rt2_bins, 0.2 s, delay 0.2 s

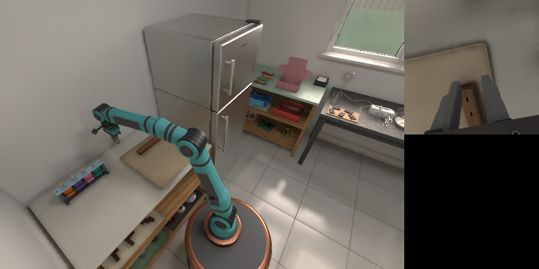R 723 355 993, 0 -2 -100, 95 30 0, 26. Base. Camera -299 444 1835, 59 -45 -67, -61 -80 0

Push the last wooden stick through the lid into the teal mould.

0 134 91 128 126 127 128 195 128 128 128
